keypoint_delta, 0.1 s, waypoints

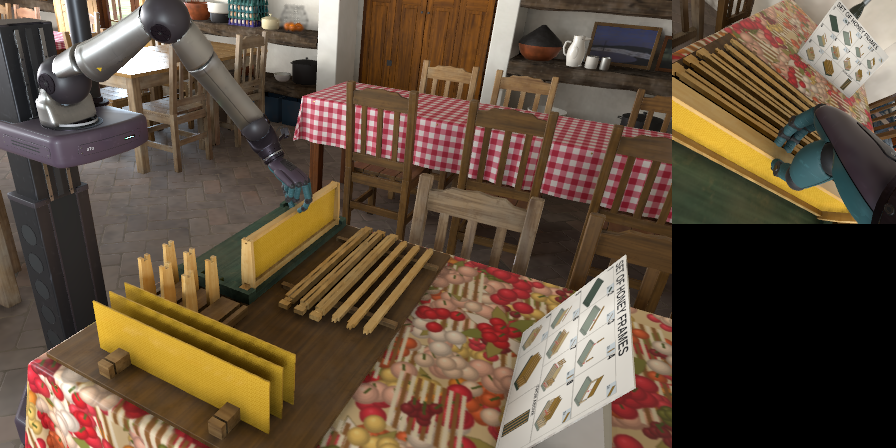R -77 596 1275, 3 100 -1, 88 -3 -47, 14, tips 15 34 124, 23 64 125, 6 64 125, -10 43 56, -22 42 51. Base. Camera 1526, 2 45 89, 100 -5 0

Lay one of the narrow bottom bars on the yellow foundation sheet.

R501496502494500499503499494t500497500i500503499m500503499r500500500l501500501 B500500500
